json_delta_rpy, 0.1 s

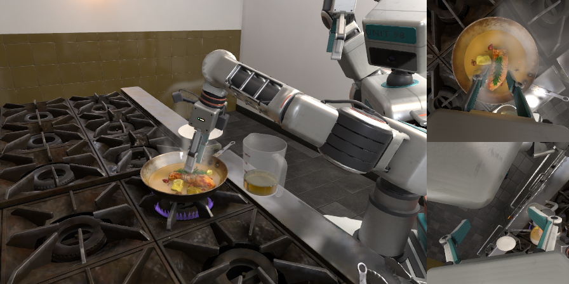R 339 54 327, 0 0 -100, 0 100 0, 144. L 683 353 65, 26 -2 -97, -9 -100 0, 48. Camera 459 1070 465, 21 -89 -41, -97 -24 3

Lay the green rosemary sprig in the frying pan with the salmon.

{"left": {"position": {"x": -4.7, "y": -0.2, "z": 16.7}, "grip": 0.49}}
